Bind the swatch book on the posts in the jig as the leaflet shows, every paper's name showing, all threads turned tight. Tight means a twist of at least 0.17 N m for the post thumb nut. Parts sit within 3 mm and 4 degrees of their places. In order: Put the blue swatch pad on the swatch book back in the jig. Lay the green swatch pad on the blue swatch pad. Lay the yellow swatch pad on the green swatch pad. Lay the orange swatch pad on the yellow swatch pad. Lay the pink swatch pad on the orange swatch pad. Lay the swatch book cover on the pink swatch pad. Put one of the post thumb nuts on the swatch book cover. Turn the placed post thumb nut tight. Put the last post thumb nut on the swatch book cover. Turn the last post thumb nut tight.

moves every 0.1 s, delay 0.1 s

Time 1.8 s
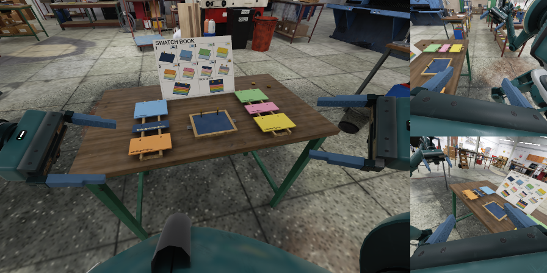C544 R551548309418529550536458583110e597599247 L451554301590536522515521404110e381587238 E492544

hold
B503499500
B509495501
B519490503
B528485505
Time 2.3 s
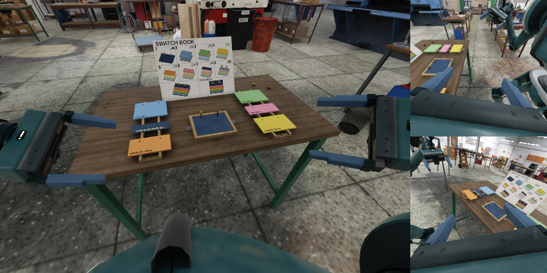C544 R556557314417529548534458584110e603608252 L456563304590536524517521404110e387596239 E492544

B537481506
B543478506
B549475507
B554472508
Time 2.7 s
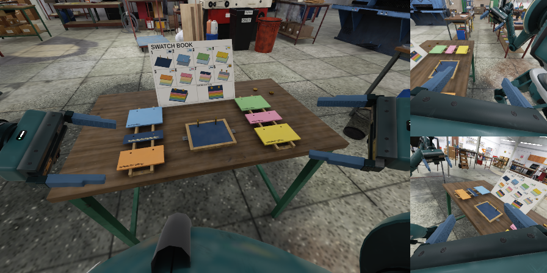C544 R556552313418529549535458584110e602603249 L456558304590536523516521404110e386591238 E492544

B557471508
B559470509
B559470509
B558471509
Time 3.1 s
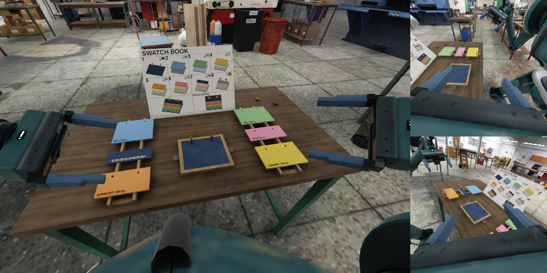C544 R557551314418529550536458583110e602602248 L457557306590536522515521403110e386589239 E492544

B555472508
B550474507
B545477506
B538481506
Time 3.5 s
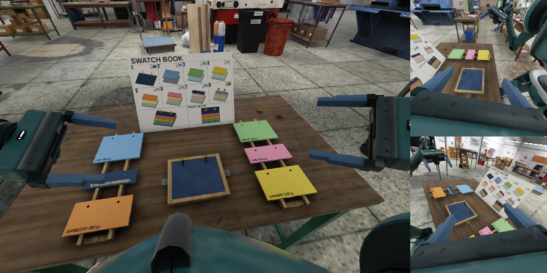C543 R556555310418529549535458584110e602605245 L456561302590536523516521404110e385593235 E492544

B530485505
B521489503
B512494501
hold
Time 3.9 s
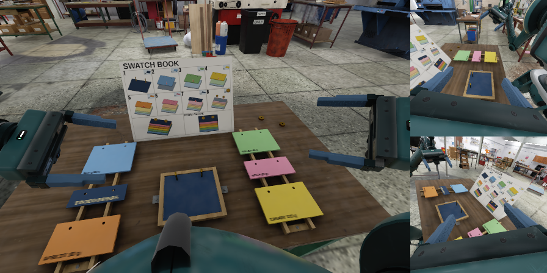C544 R557557313418529549536458584110e603608250 L457563305590536522515521403110e387595240 E492544

hold
hold
hold
hold
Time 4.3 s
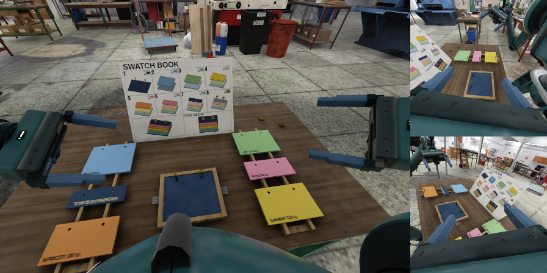C544 R557557312418529550536458583110e603608250 L457563304590536522515521403110e387595241 E492544

hold
hold
E510495
E526486
E536481
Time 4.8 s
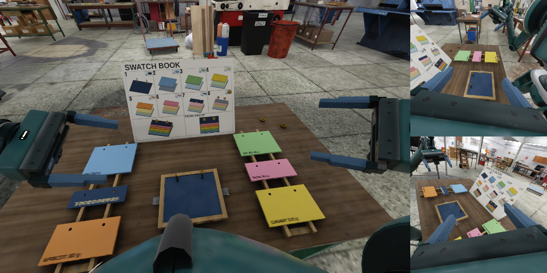C543 R557557312419529550536458583110e603608249 L457563304591536522514521403110e387595242 E493543

E531484
hold
hold
hold
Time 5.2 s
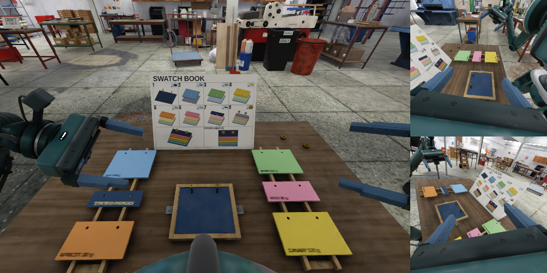C540 R567553301426529560547458578110e604604233 L466559307593536510502521402110e388592254 E500540

hold
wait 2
R497501502500499501472 L499501501500500501472
R493502504499497504500 L497502502
R486503508497495507500 L495505504499500502500
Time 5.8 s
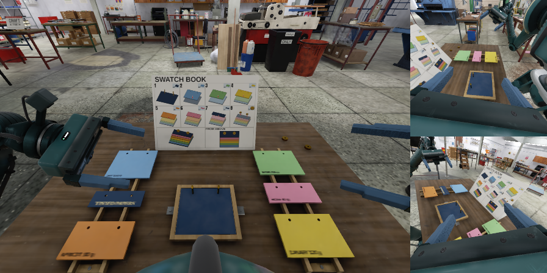C540 R567553301426529561547458578108e604604232 L467560307593537509501521402106e389592255 E500539

R479504511496493509500 L492507506499500503500
R474505514496491512500 L489509508499499505500
R470506516495489513500 L487512510498499506500
R466506517494488512500 L484514512498500507500
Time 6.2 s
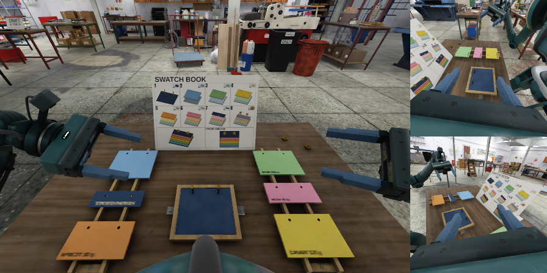C540 R558555306416521551544469584082e600606236 L464562310591541509500520402082e387590255 E500539

R463507517493487510500 L481516513498500508500
R460508517492486509500 L480517514498499508500
R457509516491485507500 L480517515498499508500
R454510516491485504500 L479518516498499509500
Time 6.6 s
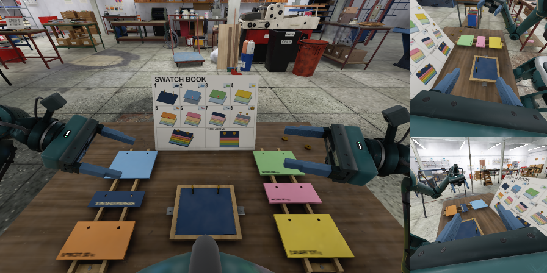C540 R542558313406510531530485594082e596608245 L456569316585552508499517401082e385587256 E500539

R453511515491485501500e482498537 L479518515497499509500
R451513513491485497500e480495539 L479517515497499509500
R501500500500500500500 L501500500500500500500
hold
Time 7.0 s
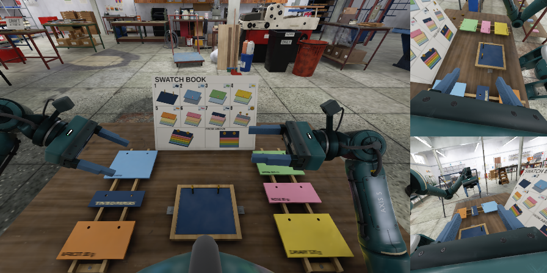C539 R529561318401509515514495599082e591608256 L446577323578563507499513401082e383583258 E500539

hold
hold
hold
hold
Re512495498
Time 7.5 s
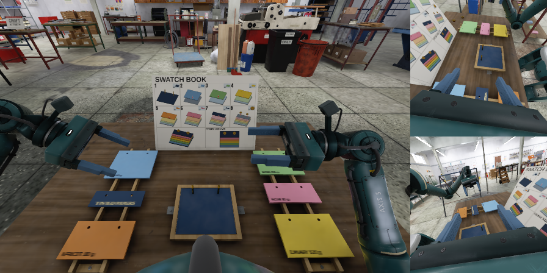C540 R528562318401509514514496599082e591608256 L449575321580560507499514401082e383584257 E500539

Re526487495
Re533481493
Re533479493
R500501500e532477494 L500500500
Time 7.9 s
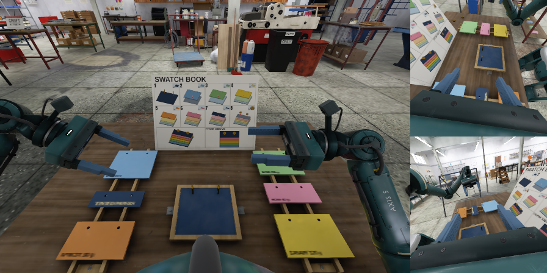C540 R528562318401509514514496599082e600603254 L449575321580560507499514401082e383584257 E500539

Re530476496
R501500500e527475497
R501500500e525474497
Re517480498
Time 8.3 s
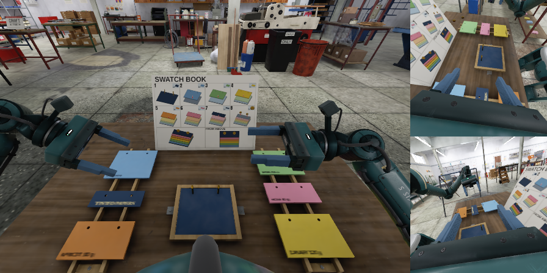C540 R528562318401509514514496599082e614592252 L449575321580560507499514401082e383584257 E500539

hold
hold
hold
Le493492497
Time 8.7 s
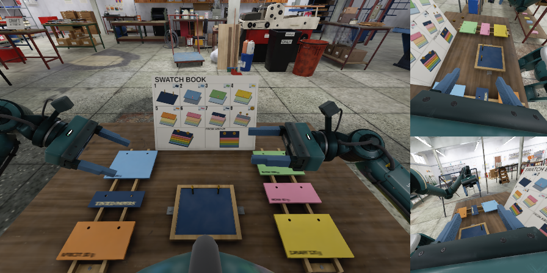C540 R528562319401509514514496599082e618587252 L449575321580560507499514401082e383584257 E500539

L501500500e485480494
L501499500e481472492
Le482470492
L500500499500501499500e484471492
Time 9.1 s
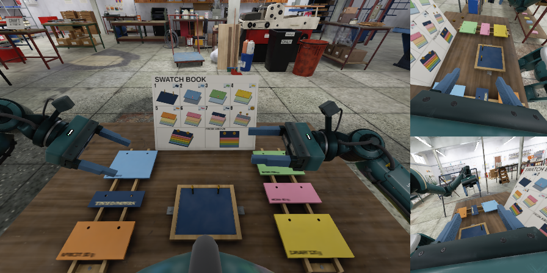C540 R528562319401509514514496599082e618587252 L449575321580560508499514401082e378576255 E500539

L501500500e487472495
Le490474497
Le493480497
hold
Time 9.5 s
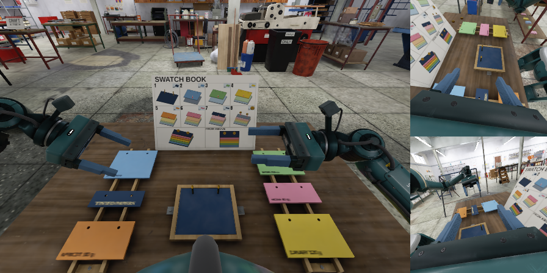C540 R528562319401509514514496599082e618587252 L449575321580560507498514401082e372564253 E500539

hold
R500501500
R496503502500500498500 L498501501500500501500
R491506504500500496500 L496503502500500502500
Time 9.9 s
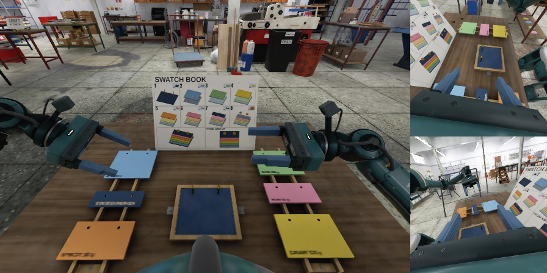C540 R528562319401509514514496599082e618587252 L449575321580559507499514401082e371562252 E500539

R483510507499499492500 L492506506499500503500
R475515510499499489500 L489510509498499505500
R469520513499499486500 L484513512498499507500
R465523514498498483500 L480516514498500508500
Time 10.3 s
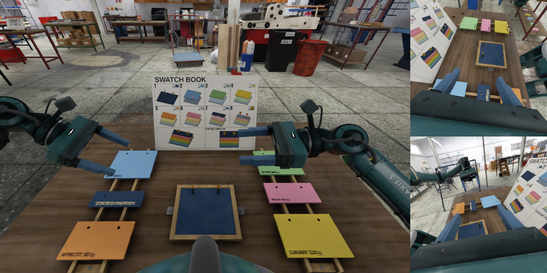C540 R521567322403520513512496599082e616586260 L445578323577563507499513401082e372562254 E500539

R463524515498498482500 L477518516498499509500
R463525516499499481500 L476520517498499510500
R464525516499499481500 L475519518498499510500
R464524516499499482500 L475520518497499511500
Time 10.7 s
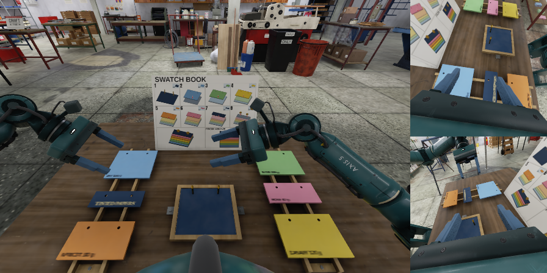C540 R505577328411545509509496600082e605583279 L436585330568573505498509400082e374564259 E500539

R464524516499499482500 L474520518497499511500
R464524516498499482500 L475520519497499511500
R464523515498499482500 L475520518498499511500
R465523515499498481500 L475520518498499510500
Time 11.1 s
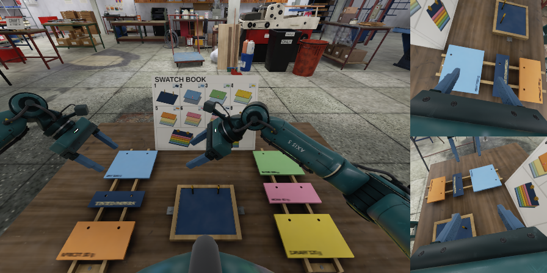C540 R489588336426567506505497600082e588578295 L424594338555583503498504400082e377566266 E500539

R465522516499498482500 L477520516498499509500
R465522516499499483500 L480520514498499507500
R467523515499499484500 L484518512499500505500
R469524514500499487500 L488517509500500504500
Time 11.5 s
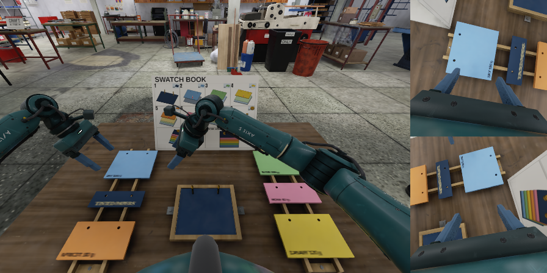C540 R473598343447585502502499600082e565570305 L414603345544590500500501400082e381567272 E500539

R475523511500500492500 L492514506
R482519508500500497500 L495512504
R488513505500500499500 L497508503
R493509503 L498505502
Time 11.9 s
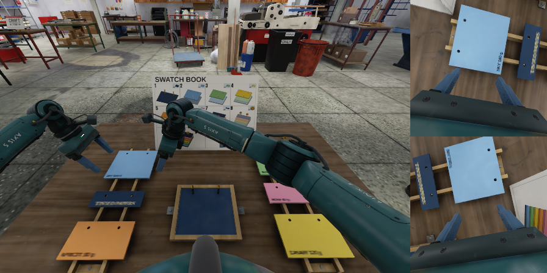C540 R462608348459591500501500600082e546565306 L410609348540591500499500400082e383568274 E500539

R496504502
hold
hold
L500500500
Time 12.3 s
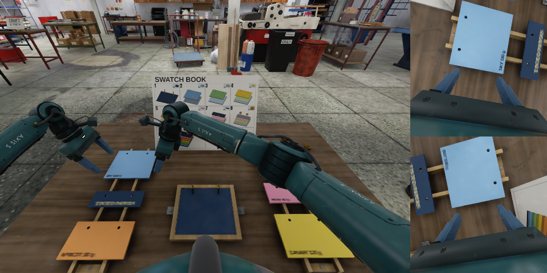C540 R460610349460591500501500600082e543565305 L409610349540592500499501400082e383568274 E500539

R500501500
hold
L500500500499500500500
hold
hold
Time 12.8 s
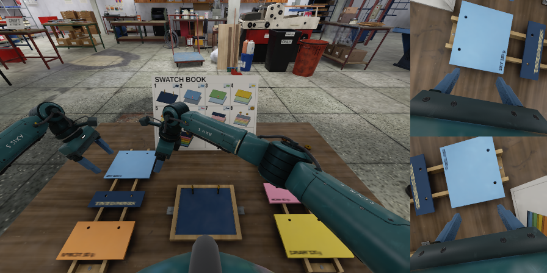C540 R460611349459591500501500600082e543565305 L409610349540592500499500400082e383568274 E500539

R498504500 L500505501500499501500
R496510500500500499500 L501510502501499503500
R494514500500500498500 L502514503501499504500
R492514501500500497500 L503514503500498504500
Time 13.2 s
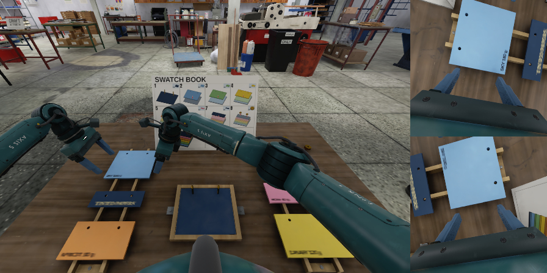C540 R459613349460592500501500600082e541566305 L409613349538592500500500400082e383569274 E500539

R492509501 L504509502
R493503500 L506503501500500501500
R493500500 L507501500
R493499500 L507500500
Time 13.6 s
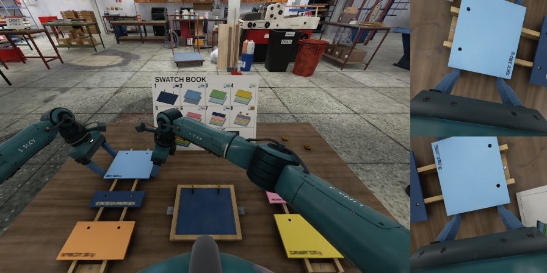C540 R456617349463593500501501600082e536566303 L411617350535594501502500400082e385570275 E500539

L508500500
R493499499
R493499499500501502500
hold
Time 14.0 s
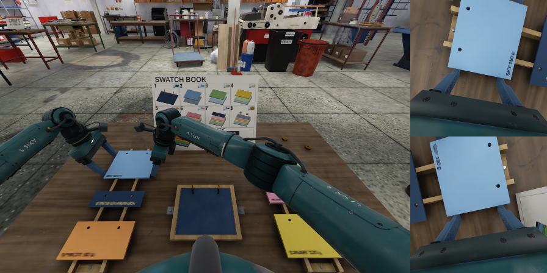C540 R456617350464593500501501600082e534565303 L411616350533594501503500400082e385570275 E500539

R493498499
R493494499 L508496500
R493487498 L508489499500501499500
R494477497500501501500 L509478499
R498469495 L512471497500501499500
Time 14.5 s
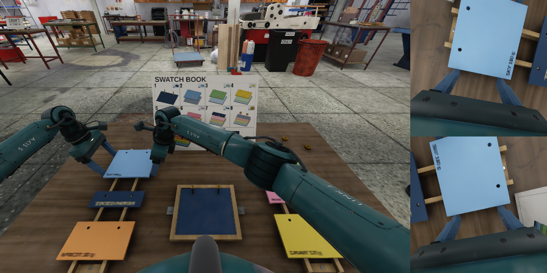C540 R456615349464593499501501600082e534564303 L411614350532595501503500400082e384569275 E500539

R509469488500501501500 L523471489500501499500
R523476480500501500500 L536476482500502500500
R532486474e545511506 L544486476500502500500
R535495472499501500500e545515501 L547495473500501500500
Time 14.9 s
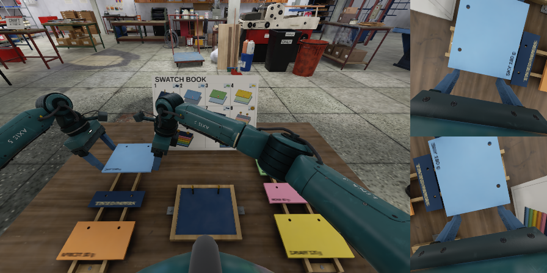C540 R463604345467594500501500600082e545561307 L418603346530595501502501400082e383566274 E500539

R536499472499501500500e544513498 L548499473500501500500
R537500472499501500500e544512495 L548500472500501500500
R538500472499501500500 L549500472500501500500
R538500472499501500500 L548500472
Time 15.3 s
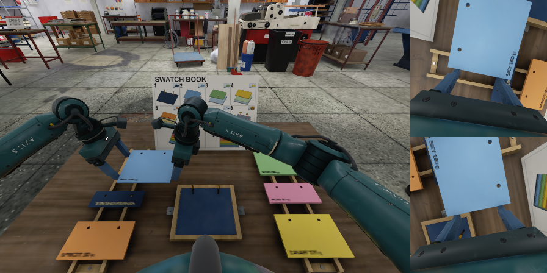C540 R481603333470595500502500600082e565567306 L436602335526596501502501400082e382568273 E500539

R538499472499501500500 L548500472499501499500
R538499472499501500500 L548500472499501500500
R538500473499501500500 L548499472
R538500473 L547499472500500498500
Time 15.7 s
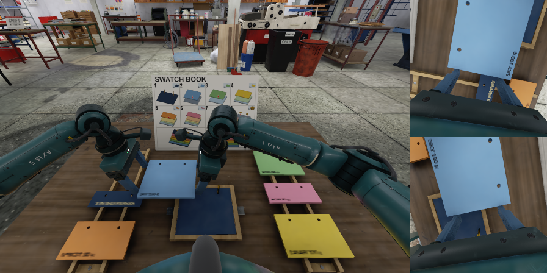C540 R499603321472596500502500600082e584569301 L455603323524597501501501400082e387571277 E500539

R535500474 L544499474500500498500
R532500476 L541500476
R526500481 L535500480e522513512
R519501485 L528501484e519512509
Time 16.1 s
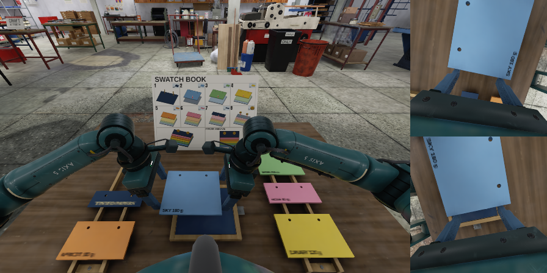C540 R516603310473596500502500600082e601569292 L472603312523597501501501400082e395576283 E500539

R510504491 L518504490
R502505496 L511505495
R498503499 L507503498
L505501499
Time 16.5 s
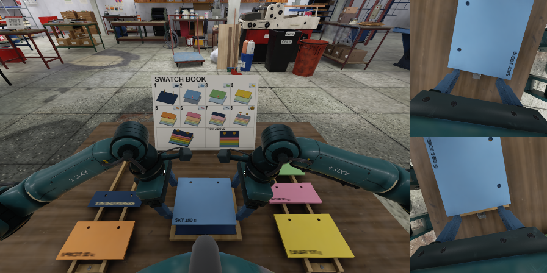C540 R523605306473596500502501600082e607569286 L479604308523597501501501400082e400579286 E500539

R496500499
hold
R496499500
L505500499
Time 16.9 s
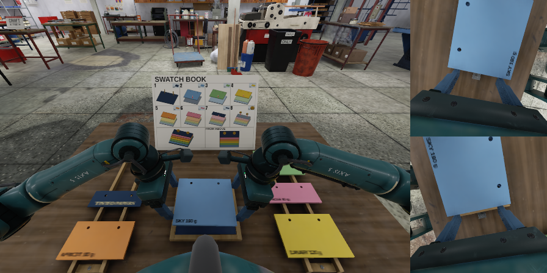C540 R523605306474596500502501600082e607569286 L479605308523597500501500400082e400579285 E500539

R497500501500501501500 L505502499
R497501501500501500500 L506503500500500497500
R497501501 L506503500
R497501501500501501500 L505503500500500497500
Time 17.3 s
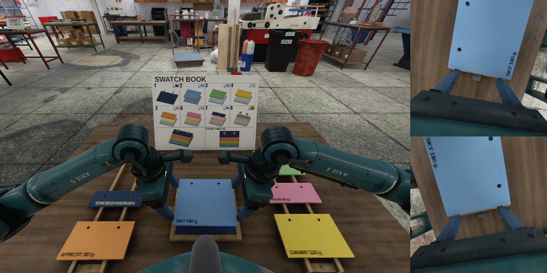C540 R523606306475597499502501600082e607569286 L479606308524597500501500400082e400580285 E500539

R496503500 L505504499
R496504500 L505505499
R496504500 L505505499
R496505500 L505505499
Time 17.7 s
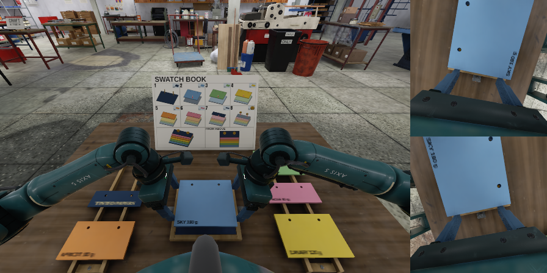C540 R524607306476597499502501600082e607570286 L479608308525597500501500400082e400581284 E500539

R496505500 L505505499
R496505500 L505505499
R496505500 L505505499
R495504500 L504505499
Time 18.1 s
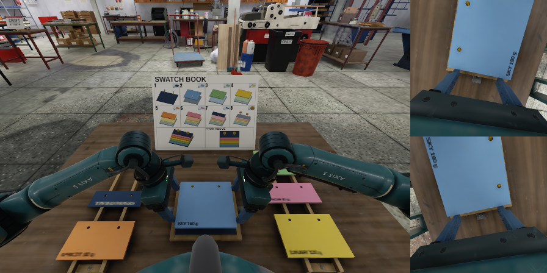C540 R524610306476597499502501600082e607571286 L479610308525597500501500400082e399581283 E500539

R495504500 L504505499
R496505500 L505505499
R496505500 L505505499
R496505500 L505505499
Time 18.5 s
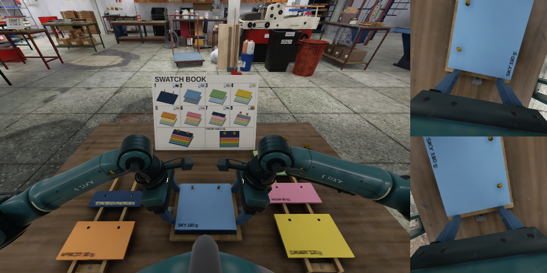C540 R524612306476597499502501600082e607572285 L479613308525597501501500400082e399582282 E500539

R495505500 L505505498
R495505500 L505505498
R495504500 L505505499
R496504500 L505505499
